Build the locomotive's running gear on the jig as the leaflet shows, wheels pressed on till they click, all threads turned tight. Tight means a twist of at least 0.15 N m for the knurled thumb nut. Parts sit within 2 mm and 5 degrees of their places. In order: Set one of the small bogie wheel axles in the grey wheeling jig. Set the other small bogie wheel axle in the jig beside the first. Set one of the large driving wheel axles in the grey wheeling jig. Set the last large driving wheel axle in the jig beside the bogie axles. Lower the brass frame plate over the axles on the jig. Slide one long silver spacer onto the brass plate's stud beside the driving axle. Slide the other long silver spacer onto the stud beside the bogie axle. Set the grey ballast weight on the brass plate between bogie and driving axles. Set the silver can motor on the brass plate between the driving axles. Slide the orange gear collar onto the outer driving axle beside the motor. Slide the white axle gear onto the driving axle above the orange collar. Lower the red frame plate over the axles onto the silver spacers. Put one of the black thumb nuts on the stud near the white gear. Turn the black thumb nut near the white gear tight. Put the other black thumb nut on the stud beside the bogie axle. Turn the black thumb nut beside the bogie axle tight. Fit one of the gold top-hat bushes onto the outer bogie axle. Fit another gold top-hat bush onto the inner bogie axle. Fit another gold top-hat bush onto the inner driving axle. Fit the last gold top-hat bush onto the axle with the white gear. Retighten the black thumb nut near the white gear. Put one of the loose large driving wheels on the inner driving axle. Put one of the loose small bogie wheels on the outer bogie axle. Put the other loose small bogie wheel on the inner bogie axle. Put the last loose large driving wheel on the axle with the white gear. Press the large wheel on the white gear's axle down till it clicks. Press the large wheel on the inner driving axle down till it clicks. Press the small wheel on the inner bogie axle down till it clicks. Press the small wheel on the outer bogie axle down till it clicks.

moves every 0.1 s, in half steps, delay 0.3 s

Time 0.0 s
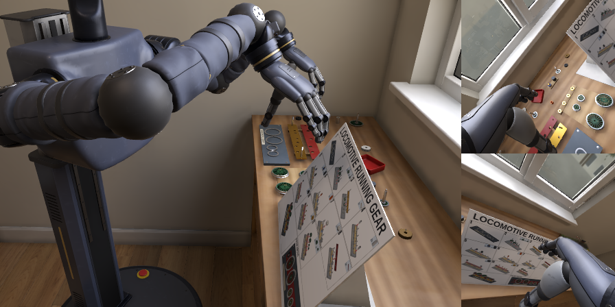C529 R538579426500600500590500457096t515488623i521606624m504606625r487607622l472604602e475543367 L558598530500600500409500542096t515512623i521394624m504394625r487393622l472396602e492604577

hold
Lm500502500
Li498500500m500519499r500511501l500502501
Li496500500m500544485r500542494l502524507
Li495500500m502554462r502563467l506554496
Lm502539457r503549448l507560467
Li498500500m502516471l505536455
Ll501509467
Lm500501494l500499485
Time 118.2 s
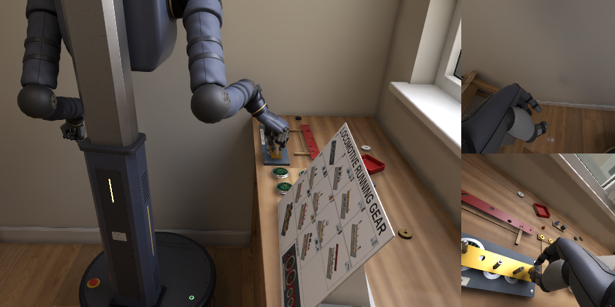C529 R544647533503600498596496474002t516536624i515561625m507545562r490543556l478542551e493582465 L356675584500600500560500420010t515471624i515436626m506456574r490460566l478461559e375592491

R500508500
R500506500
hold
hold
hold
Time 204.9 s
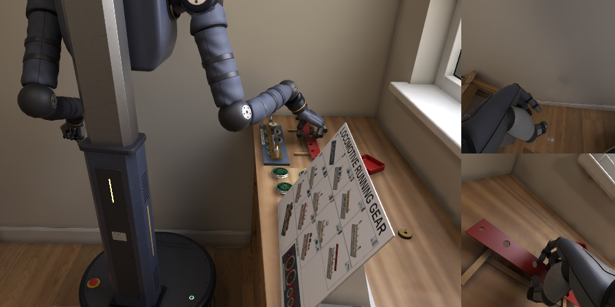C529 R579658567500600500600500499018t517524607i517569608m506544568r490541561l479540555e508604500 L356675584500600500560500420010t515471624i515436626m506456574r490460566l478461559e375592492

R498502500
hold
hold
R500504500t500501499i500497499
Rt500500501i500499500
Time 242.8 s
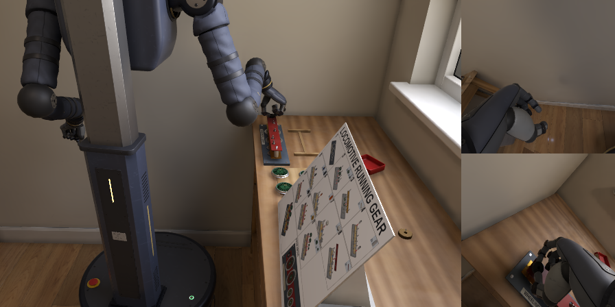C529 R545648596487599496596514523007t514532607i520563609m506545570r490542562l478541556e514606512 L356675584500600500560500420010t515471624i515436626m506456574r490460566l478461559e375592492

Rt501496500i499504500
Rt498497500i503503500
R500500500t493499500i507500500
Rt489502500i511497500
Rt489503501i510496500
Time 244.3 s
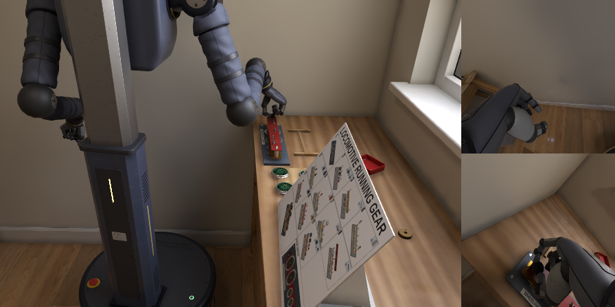C529 R545648596487599496596514523004t508534607i527560609m506545570r490542562l478541556e514606512 L356675584500600500560500420010t515471624i515436626m506456574r490460566l478461559e375592492

Rt508505496i496493496
Ri497492496
Rt505506497
Rt502497500i499501500
Rt502496500i500504500
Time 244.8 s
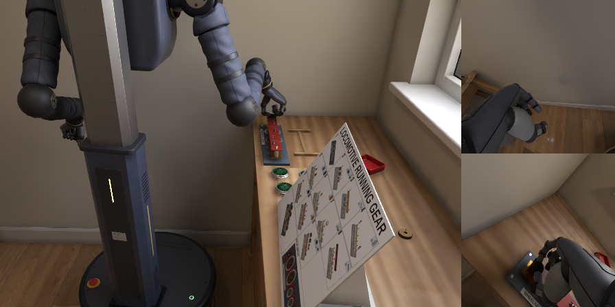C529 R545648595487599496596514523007t515532607i520563609m506545570r490542562l478541556e514606512 L356675584500600500560500420010t515471624i515436626m506456574r490460566l478461559e375592492

Rt500496500i501504500
Rt495498500i505502500
Rt490501500i510499500
Rt488503500i511496500
Rt491504500i507495499
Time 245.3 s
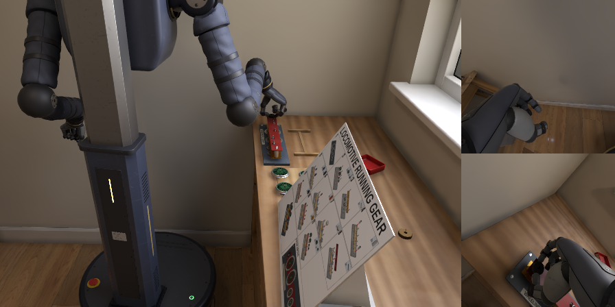C529 R545648596487599496596514523014t517527607i519567609m506545570r490542562l478541556e514606512 L356675584500600500560500420010t515471624i515436626m506456574r490460566l478461559e375592492

Rt498505499i501494498
Rt503508499i496492498
Rt506509498i494491497
Rt507506499
Ri496494497
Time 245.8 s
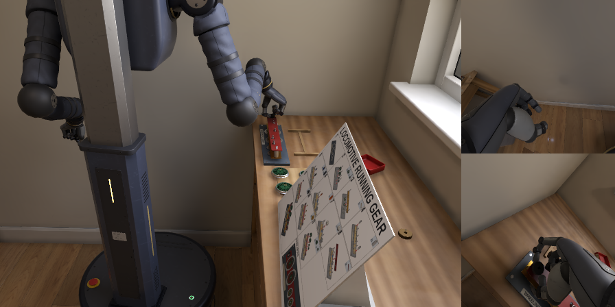C529 R545648596487599496596514522006t505532606i529561608m506545570r490542562l478541556e514606512 L356675584500600500560500420010t515471624i515436626m506456574r490460566l478461559e375592492

Rt507504498
Rt507504497i495494496
Rt508505497
Rt509505497i495494496
Ri495493496
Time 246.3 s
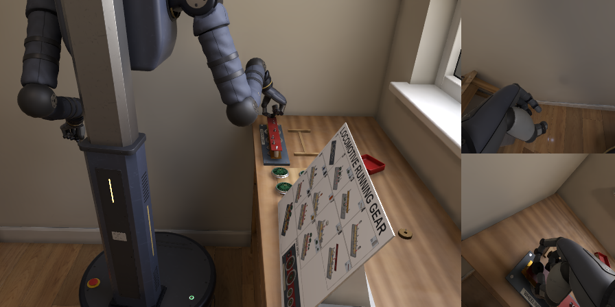C529 R545648596487599496596514522004t508533607i527560609m506545570r490542562l478541556e514606512 L356675584500600500560500420010t515471624i515436626m506456574r490460566l478461559e375592492

Rt507505496
Rt506506496i498492496
Rt503498499i499500499
Rt502496500i500503500
Rt500496500i500504500
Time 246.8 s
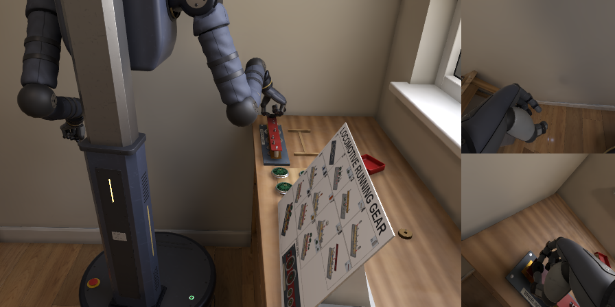C529 R545648596487599496596514523008t516531607i518563609m506545570r490542562l478541556e514606512 L356675584500600500560500420010t515471624i515436626m506456574r490460566l478461559e375592492

Rt497498500i504503500
Rt491500500i508500500
Rt488502500i511497500
Rt489503500i509495500
Rt496504500i504494499
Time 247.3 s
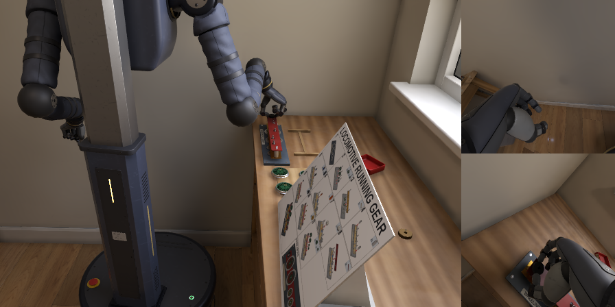C529 R545648596487599496596514523014t516527607i520567609m506545570r490542562l478541556e514606512 L356675584500600500560500420010t515471624i515436626m506456574r490460566l478461559e375592492

Rt502507499i498492498
Rt506509498i495491497
Rt507507498i495493497
hold
Rt506505498i495494497
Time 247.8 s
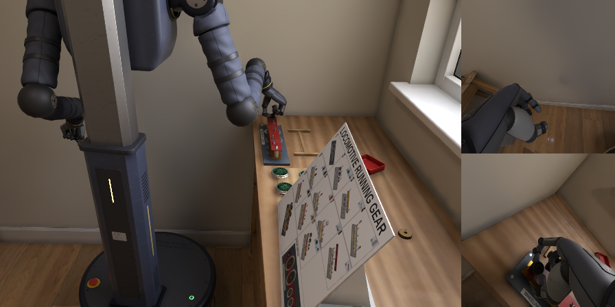C529 R545648596487599496596514522004t506533606i529559608m506545570r490542562l478541556e514606512 L356675584500600500560500420010t515471624i515436626m506456574r490460566l478461559e375592492

Rt507505498
Rt508504497i495494496
R500502500t509504497i495494496
Rt509505497i495494496
Ri496493496
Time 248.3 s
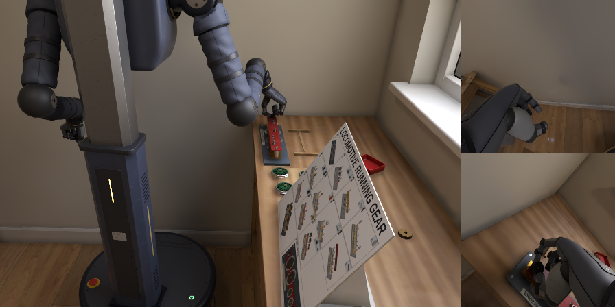C529 R545648596487599496596514523004t509533607i526560609m506545570r490542562l478541556e514606512 L356675584500600500560500420010t515471624i515436626m506456574r490460566l478461559e375592492

Rt506505496i497492496
Rt503497499i497500499
Rt502497499i498502499
Rt502496500i500504500
Rt499497500i502503500
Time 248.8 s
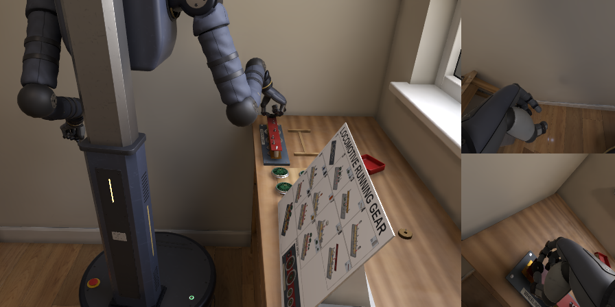C529 R545648595487599496596514523008t516531607i519563609m506545570r490542562l478541556e514606512 L356675584500600500560500420010t515471624i515436626m506456574r490460566l478461559e375592492

Rt494499500i506501500
Rt489501500i510498500
Rt488503501i511496500
Rt492504500i506495499
Rt499506500i500493499
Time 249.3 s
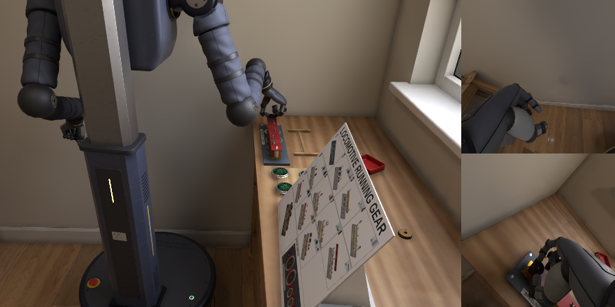C529 R545648596487599496596514522014t513527606i522567609m506545570r490542562l478541556e514606512 L356675584500600500560500420010t515471624i515436626m506456574r490460566l478461559e375592492

Rt505509498i496491498
Rt507509498i495491498
Rt507505499i496494498
Ri495495497
Rt507504497
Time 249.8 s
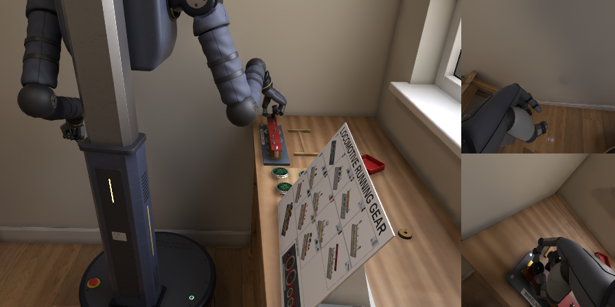C529 R545648596487599496596514522003t506534606i529559608m506545570r490542562l478541556e514606512 L356675584500600500560500420010t515471624i515436626m506456574r490460566l478461559e375592492

Rt507505497i495495496
Rt508505497i495495496
Rt508505496i495494496
Rt508505496i496493496
Rt507505497i497492497
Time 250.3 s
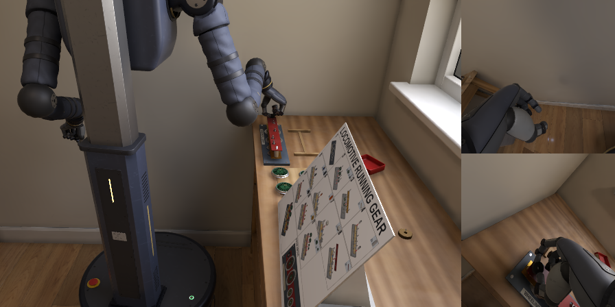C529 R545648596487599496596514523005t510533607i525561609m506545570r490542562l478541556e514606512 L356675584500600500560500420010t515471624i515436626m506456574r490460566l478461559e375592492

hold
Rt502497500i498501500
Rt501496499i499504499
Ri500504499
Rt496498500i504502500
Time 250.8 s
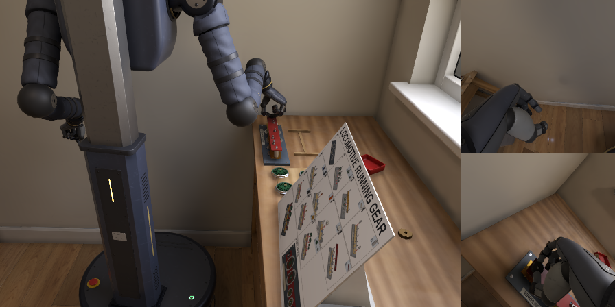C529 R545648595487599496596514523008t517531607i518563609m506545570r490542562l478541556e514606512 L356675584500600500560500420010t515471624i515436626m506456574r490460566l478461559e375592492

Rt491500500i509499500
Rt488502500i511496500
Rt491504500i509495500
Rt497505500i503494499
Rt503508499i497493498
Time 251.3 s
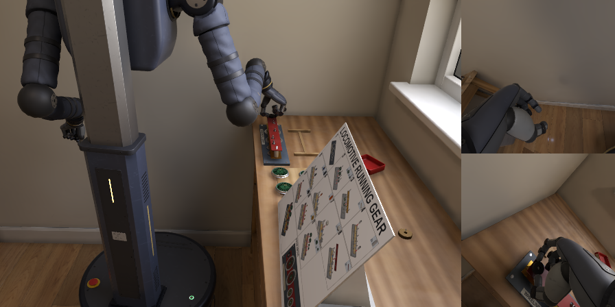C529 R545648596487599496596514523013t511527606i525566609m506545570r490542562l478541556e514606512 L356675584500600500560500420010t515471624i515436626m506456574r490460566l478461559e375592492

Rt506509498i495491497
Rt506506499i495493498
hold
Rt506505498i495494497
Rt507504497i495495496
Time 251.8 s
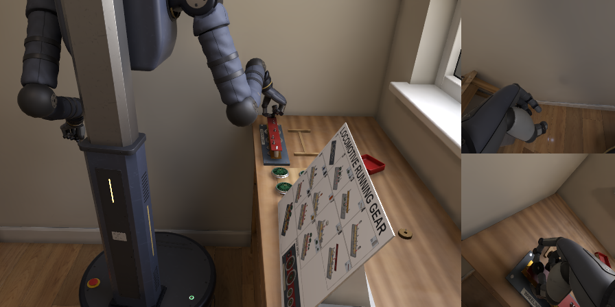C529 R545648596487599496596514522003t507534606i529559608m506545570r490542562l478541556e514606512 L356675584500600500560500420010t515471624i515436626m506456574r490460566l478461559e375592492

Rt508505497i495495496
Rt509505497i495494496
Rt508505496i495493496
Rt507505496
Rt506505497
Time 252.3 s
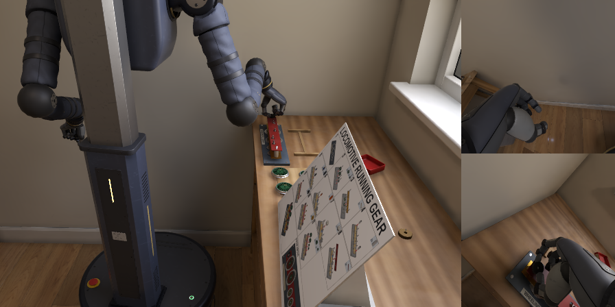C529 R545648596487599496596514523005t511533607i524562609m506545570r490542562l478541556e514606512 L356675584500600500560500420010t515471624i515436626m506456574r490460566l478461559e375592492

Rt503497500i499500500
Rt502497500i499503500
Rt501496500i499504500
Rt498497500i503503500
Rt493499500i508500500
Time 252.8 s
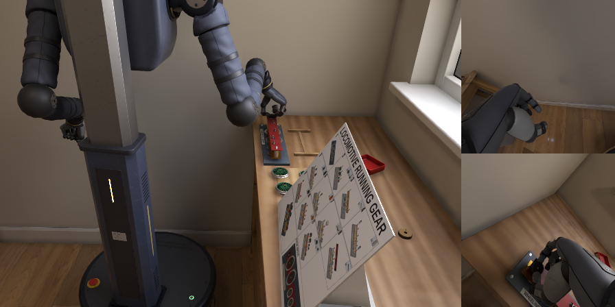C529 R545648596487599496596514523009t517530607i518564609m506545570r490542562l478541556e514606512 L356675584500600500560500420010t515471624i515436626m506456574r490460566l478461559e375592492

Rt489502500i511497500
Rt489503500i510496499
Rt494504500i505495499
Rt500507499i499493498
Rt505509498i495491497
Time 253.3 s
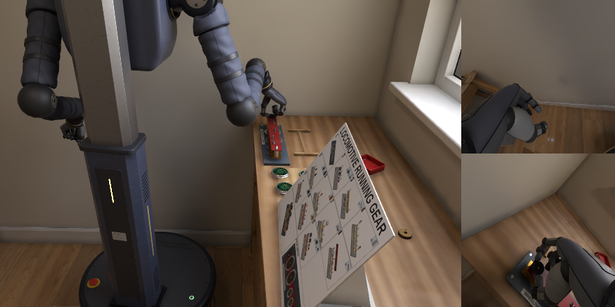C529 R545648596487599496596514522012t509528607i528565609m506545570r490542562l478541556e514606512 L356675584500600500560500420010t515471624i515436626m506456574r490460566l478461559e375592492

Rt506509497i495491497
Rt506505499i495494498
Rt506505498
Rt507504498i495495497
Rt508504497i495495496
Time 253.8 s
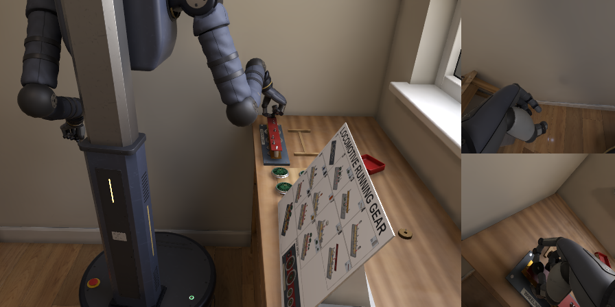C529 R545648596487599496596514522003t507534606i529559608m506545570r490542562l478541556e514606512 L356675584500600500560500420010t515471624i515436626m506456574r490460566l478461559e375592492

Rt509504497i495494496
Ri495494496
Rt507505496i495493496
Rt506505496
Rt505506497
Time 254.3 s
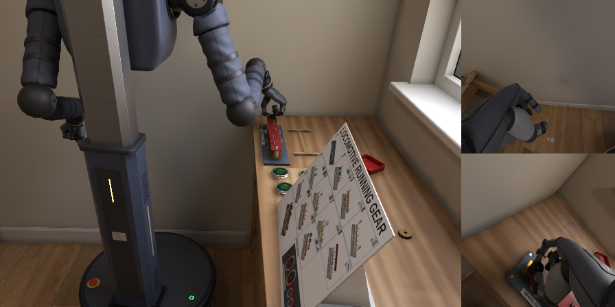C529 R545648595487599496596514523006t512533607i523562609m506545570r490542562l478541556e514606512 L356675584500600500560500420010t515471624i515436626m506456574r490460566l478461559e375592492

Rt502497500i499501500
Rt502496500i500504500
Rt499496500i501504500
Rt495498500i506502500
Rt490501500i510498500
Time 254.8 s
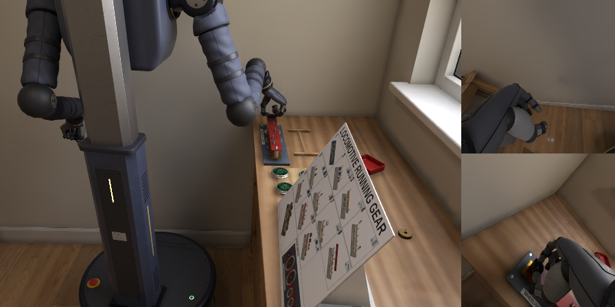C529 R545648596487599496596514523010t517530607i517564609m506545570r490542562l478541556e514606512 L356675584500600500560500420010t515471624i515436626m506456574r490460566l478461559e375592492

Rt488503500i511496500
Rt492504500i507495499
Rt498505500i501494499
Rt504508499i496492498
Rt506509498i494491497
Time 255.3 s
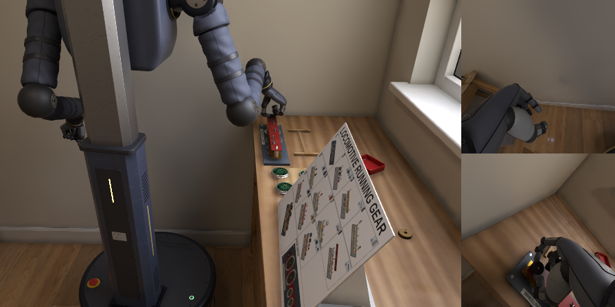C529 R545648596487599496596514522011t506529607i529564609m506545570r490542562l478541556e514606512 L356675584500600500560500420010t515471624i515436626m506456574r490460566l478461559e375592492

Rt506506498
Rt506505498i496494497
Rt507504498
Rt507504497i495494496
Rt508505497i495495496
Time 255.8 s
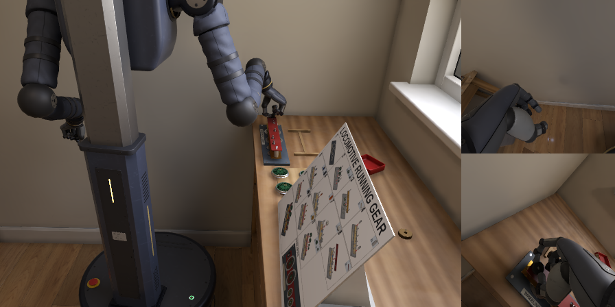C529 R545648596487599496596514523003t507534607i528560609m506545570r490542562l478541556e514606512 L356675584500600500560500420010t515471624i515436626m506456574r490460566l478461559e375592492

Rt509505497i495494496
Ri495493496
Rt507505496
hold
Rt502498499i499500499
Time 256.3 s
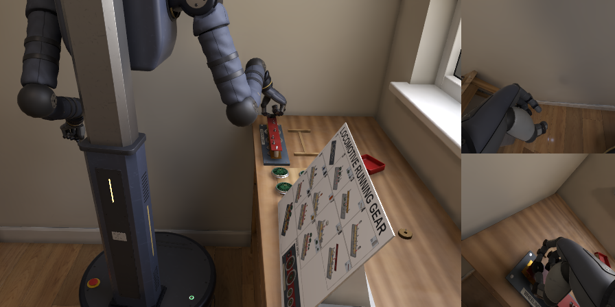C529 R545648595487599496596514523006t513532607i522563609m506545570r490542562l478541556e514606512 L356675584500600500560500420010t515471624i515436626m506456574r490460566l478461559e375592492

Rt501496500i499503500
Rt501496500i500504500
Rt497498500i503503500
Rt492500500i508500500
Rt488502500i511497500
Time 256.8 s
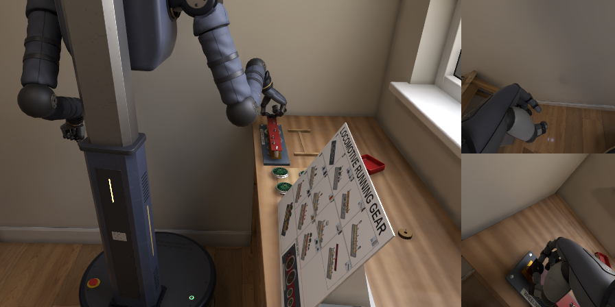C529 R545648596487599496596514523012t517529607i518565609m506545570r490542562l478541556e514606512 L356675584500600500560500420010t515471624i515436626m506456574r490460566l478461559e375592492

Rt489503500i509495500
Rt495504500i504494499
Rt502507499i498493498
Rt506509498i495491497
Rt507507499
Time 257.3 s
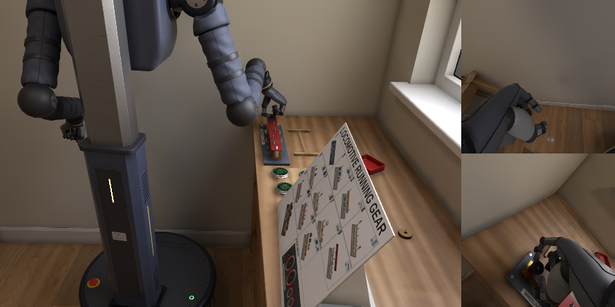C529 R545648596487599496596514522009t504530607i530563609m506545570r490542562l478541556e514606512 L356675584500600500560500420010t515471624i515436626m506456574r490460566l478461559e375592492

Ri496494497
Rt507505498
R500502500t507504497i495494496
Rt508504497i494494496
Rt509504497i494494496
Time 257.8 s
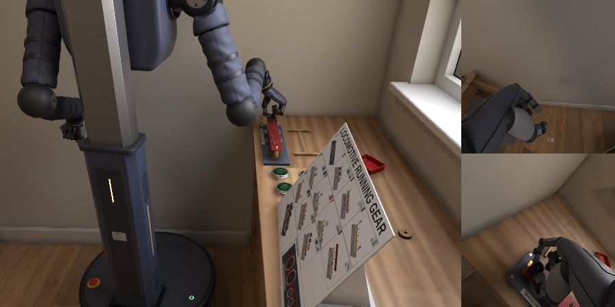C529 R545648596487599496596514523003t507534607i528560609m506545570r490542562l478541556e514606512 L356675584500600500560500420010t515471624i515436626m506456574r490460566l478461559e375592492

Rt509505497i495494496
Ri496493496
Rt506505496
Rt503497499i498499499
Rt502497500i499502500
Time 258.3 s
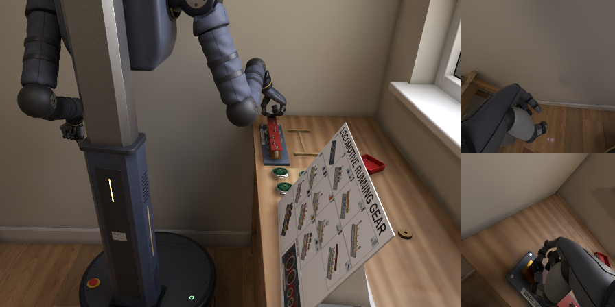C529 R545648595487599496596514523007t514532607i521563609m506545570r490542562l478541556e514606512 L356675584500600500560500420010t515471624i515436626m506456574r490460566l478461559e375592492

Rt502496500i500504500
Rt499497500i502503500
Rt494499500i506501500
Rt489501500i510498500
Rt488503500i511496499
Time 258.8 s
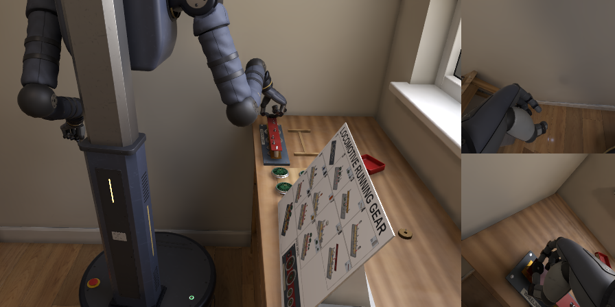C529 R545648596487599496596514523013t518528607i518566609m506545570r490542562l478541556e514606512 L356675584500600500560500420010t515471624i515436626m506456574r490460566l478461559e375592492

Rt492504500i506495499
Rt499506500i500493499
Rt505509499i496491498
Rt507509498i495491497
Rt506505498i495494497
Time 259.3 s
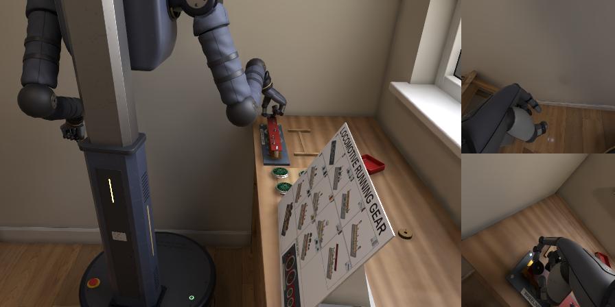C529 R545648596487599496596514522008t504530607i530562608m506545570r490542562l478541556e514606512 L356675584500600500560500420010t515471624i515436626m506456574r490460566l478461559e375592492

Rt506505498
Rt507504498
Rt507505497i495495496
Rt508505497i494495496
Rt509505497
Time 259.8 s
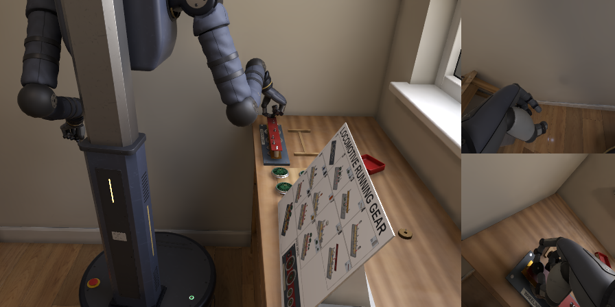C529 R545648596487599496596514523004t508534607i527560609m506545570r490542562l478541556e514606512 L356675584500600500560500420010t515471624i515436626m506456574r490460566l478461559e375592492

Rt508505497i496493497
Rt507505497i497492497
hold
Rt502497499i499501499
Rt501496499i499504499
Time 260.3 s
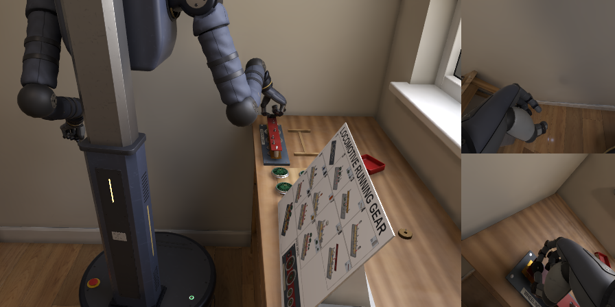C529 R545648595487599496596514523007t515532607i520563609m506545570r490542562l478541556e514606512 L356675584500600500560500420010t515471624i515436626m506456574r490460566l478461559e375592492

Ri500504500
Rt496498500i504502500
Rt491500500i509499500
Rt488502501i512496500
Rt490504501i508495500
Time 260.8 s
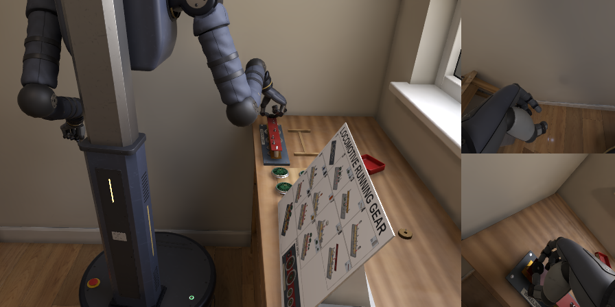C529 R545649596487599496596514523014t517527606i518567609m506545570r490542562l478541556e514606512 L356675584500600500560500420010t515471624i515436626m506456574r490460566l478461559e375592492

Rt497505500i503494499
Rt503508499i497493498
Rt506509498i495491497
Rt506506498
Rt506505498i495494497
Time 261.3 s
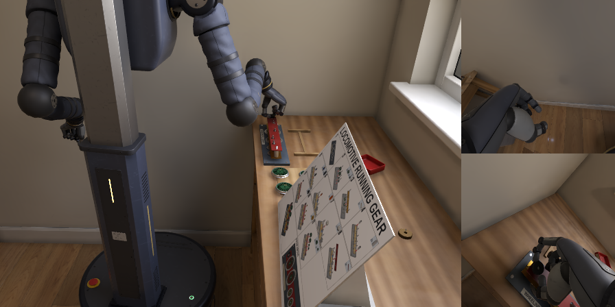C529 R545648596487599496596514522006t505532607i530561608m506545570r490542562l478541556e514606512 L356675584500600500560500420010t515471624i515436626m506456574r490460566l478461559e375592492

Rt507505498
Rt507504498i495495497
Rt508505497i495495496
Rt508505496i495494496
Rt508505496i495493496
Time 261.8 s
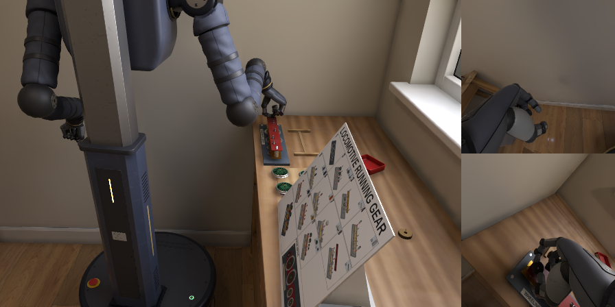C529 R545648596487599496596514523004t508533607i527560609m506545570r490542562l478541556e514606512 L356675584500600500560500420010t515471624i515436626m506456574r490460566l478461559e375592492

Rt507505496
Rt506505497i498492497
Rt502497500i498500500
Rt502497499i499503499
Rt501496499i499504499
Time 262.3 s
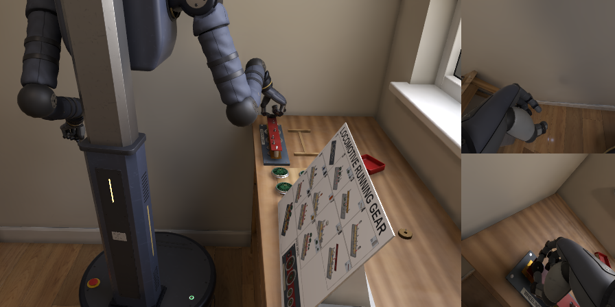C529 R545648595487599496596514523007t516532607i519563609m506545570r490542562l478541556e514606512 L356675584500600500560500420010t515471624i515436626m506456574r490460566l478461559e375592492

Rt498497500i502503500
Rt493499500i507500500
Rt489502500i511497500
Rt488503500i510496500
Rt494504500i505495499
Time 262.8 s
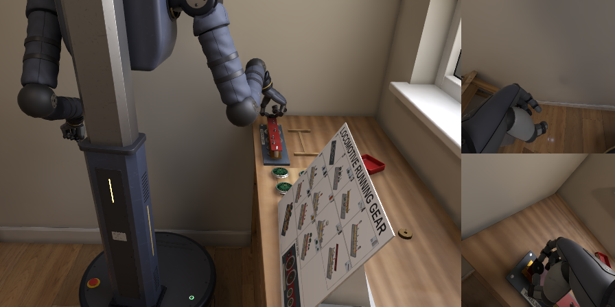C529 R545648596487599496596514523014t516527606i519567609m506545570r490542562l478541556e514606512 L356675584500600500560500420010t515471624i515436626m506456574r490460566l478461559e375592492

Rt500507500i499493499
Rt505509499i495491498
Rt506509498i495492497
Rt506505498i496494497
Rt507505498i496494497
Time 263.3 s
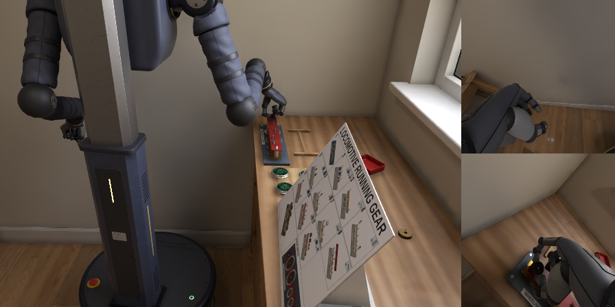C529 R545648596487599496596514522004t506533606i529560608m506545570r490542562l478541556e514606512 L356675584500600500560500420010t515471624i515436626m506456574r490460566l478461559e375592492

Rt507504498i495494497
Rt508504497i495495496
Rt509504497i495494496
Rt509505497i495494496
Rt508505496i496493496
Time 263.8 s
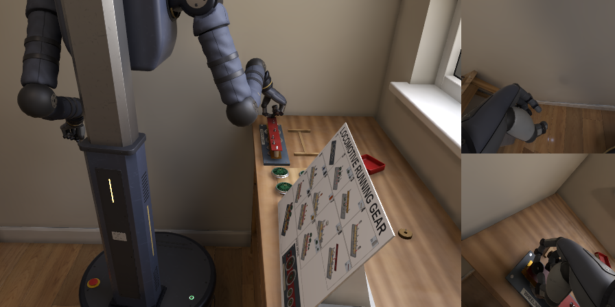C529 R545648596487599496596514523004t508533607i526561609m506545570r490542562l478541556e514606512 L356675584500600500560500420010t515471624i515436626m506456574r490460566l478461559e375592492

Ri497492496
Rt505506497
Rt502497500i498501500
Rt501496500i499504500
Rt500496500i501504500
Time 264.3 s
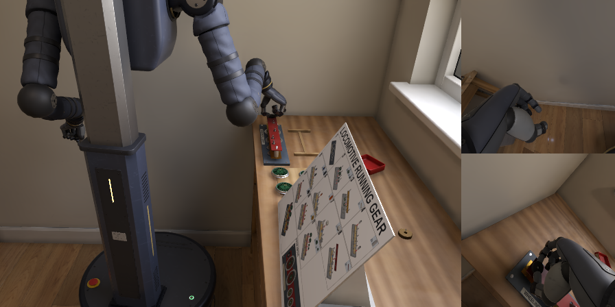C529 R545648595487599496596514523008t516532607i519563609m506545570r490542562l478541556e514606512 L356675584500600500560500420010t515471624i515436626m506456574r490460566l478461559e375592492

Rt495498500i505502500
Rt490501500i510499500
Rt488503500i511496500
Rt492504500i508495499
Rt498505499i501494498
